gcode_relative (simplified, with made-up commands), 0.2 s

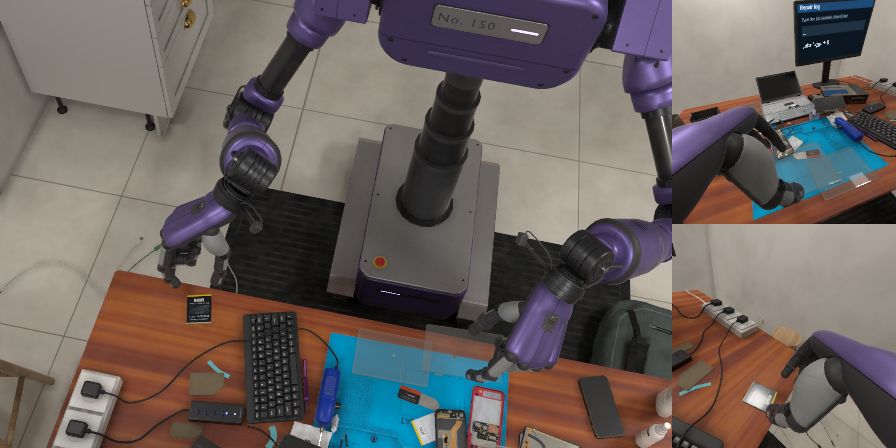R 722 -576 81, 33 8 -94, 27 -96 1, 43, tips 26 34 218, 27 130 219, 11 76 130, -17 71 116, -37 69 104. L 789 113 141, 2 -48 -87, -100 -2 -1, 55, tips 27 -26 218, 27 -137 220, 11 -79 109, -18 -74 99, -39 -74 89. Camera 1466 -194 1694, -52 -4 -85, -18 98 7

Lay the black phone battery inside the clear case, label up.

T1 G91 G1 X14.1 Y3.1 Z-13.1 A-0.3 B-0.3 C-0.5 S43.7
T2 G91 G1 X0.0 Y0.0 Z0.0 A0.0 B0.0 C0.0 S40.3
